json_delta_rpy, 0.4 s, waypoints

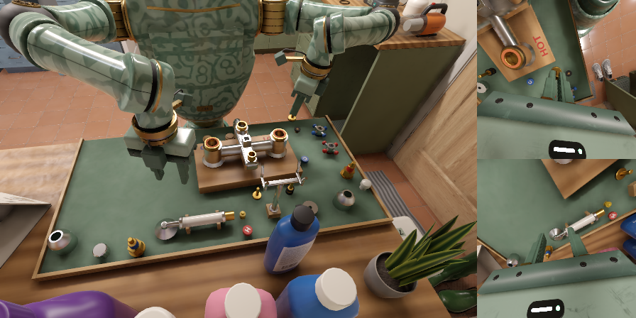R 578 -91 1036, 0 0 -100, 34 94 0, 43. L 389 242 1021, -10 -12 -99, -82 57 1, 7. Base. Camera 892 -19 1440, -63 13 -76, 17 98 3

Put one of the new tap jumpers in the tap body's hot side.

{"left": {"position": {"x": 56.4, "y": -48.7, "z": 26.2}, "rotation": {"roll": -0.2, "pitch": -0.4, "yaw": 0.0}, "grip": 0.00}, "base": {"forward": 0.1, "left": 0.0, "turn_left": 0.0}}
